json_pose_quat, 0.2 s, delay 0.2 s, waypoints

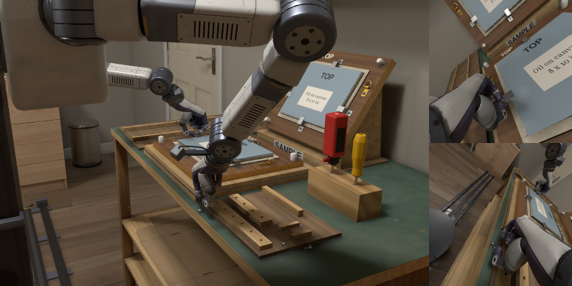R 342 -72 23, 0 0 -100, 11 99 0, 9, tips 18 30 106, 18 64 108, 7 44 74, -10 40 66, -22 39 60. L 512 350 54, 1 -3 -100, -100 0 -1, 0, tips 18 -35 106, 19 -54 108, 7 -44 71, -10 -41 64, -21 -39 57. Base. Camera -82 -974 493, 43 85 -30, 89 -45 0
{"right": {"position": [0.342, -0.072, 0.023], "rotation": [0.002, 0.054, 0.999, 0.000], "gripper": 0.009, "thumb": [0.018, 0.030, 0.106], "index": [0.018, 0.064, 0.108], "middle": [0.007, 0.044, 0.074], "ring": [-0.010, 0.040, 0.066], "little": [-0.022, 0.039, 0.060]}, "left": {"position": [0.512, 0.350, 0.054], "rotation": [0.008, 0.706, -0.708, 0.013], "gripper": 0.000, "thumb": [0.018, -0.035, 0.106], "index": [0.019, -0.054, 0.108], "middle": [0.007, -0.044, 0.071], "ring": [-0.010, -0.041, 0.064], "little": [-0.021, -0.039, 0.057]}, "base": [0.000, 0.000, 0.000]}

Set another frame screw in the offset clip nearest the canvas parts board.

{"right": {"thumb": [0.018, 0.029, 0.106], "middle": [0.007, 0.044, 0.073], "little": [-0.021, 0.039, 0.060]}, "left": {"position": [0.512, 0.351, 0.053], "thumb": [0.018, -0.036, 0.105], "index": [0.019, -0.052, 0.107], "middle": [0.007, -0.044, 0.073]}}
